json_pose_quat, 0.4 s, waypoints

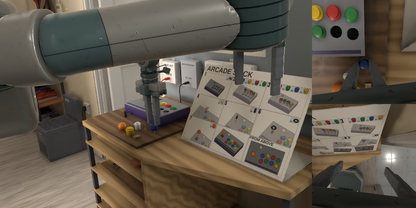R 677 -203 272, 0 0 -100, 0 -100 0, 128. L 556 249 50, 0 0 -100, 34 -94 0, 30. Base. Camera 125 -826 496, 37 88 -31, 91 -41 -8
{"right": {"position": [0.677, -0.203, 0.272], "rotation": [0.001, 1.000, 0.000, -0.001], "gripper": 0.128}, "left": {"position": [0.556, 0.249, 0.050], "rotation": [0.001, -0.985, -0.175, -0.003], "gripper": 0.030}, "base": [0.000, 0.000, 0.000]}

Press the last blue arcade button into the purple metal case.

{"left": {"rotation": [-0.001, -0.985, -0.175, 0.002], "gripper": 0.000}}
